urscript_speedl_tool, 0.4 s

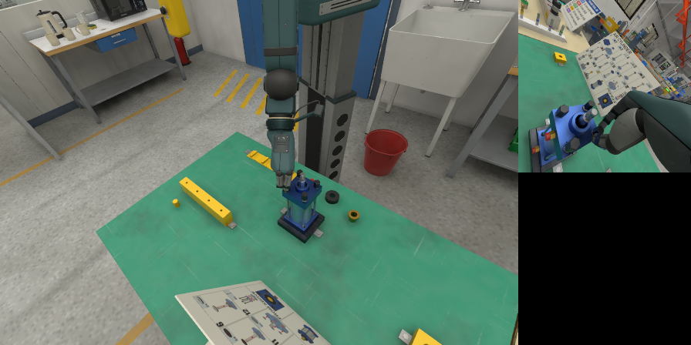R 17 465 394, 0 100 0, -16 0 -99, 4, tips 15 33 124, 16 59 125, 7 44 64. Base. Camera 645, -8 72 69, 99 11 0

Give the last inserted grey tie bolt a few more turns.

speedl(in_tool([0.000, 0.000, 0.000, 0.00, 0.00, 0.00]), a=5)
rq_move(232)
set_thumb([-0.005, -0.030, 0.006])
set_index([-0.001, 0.029, 0.005])
set_middle([0.000, 0.000, 0.007])
set_base([0.000, 0.000, 0.000])
